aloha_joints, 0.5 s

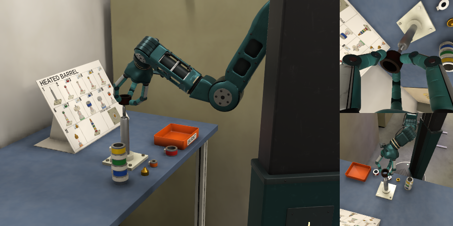R joints -64 20 103 -45 -84 -107, 386 409 235, 30 34 -89, -94 25 -23, 36, tips 0 -31 152, 15 8 148, -27 16 152. Torso joints 840. Base. Camera -1011 436 652, 94 -11 -32, -12 -99 0
[-1.118, 0.344, 1.791, -0.793, -1.474, -1.864, 0.24, 0.000, -0.031, 0.152, 0.015, 0.008, 0.148, -0.027, 0.016, 0.152, 0.840, 0.000, 0.000, 0.000]

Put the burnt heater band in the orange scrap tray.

[-0.873, 0.369, 1.774, -0.748, -1.540, -1.919, 0.14, 0.000, -0.019, 0.148, 0.013, 0.007, 0.147, -0.013, 0.006, 0.147, 0.840, 0.000, 0.000, 0.000]
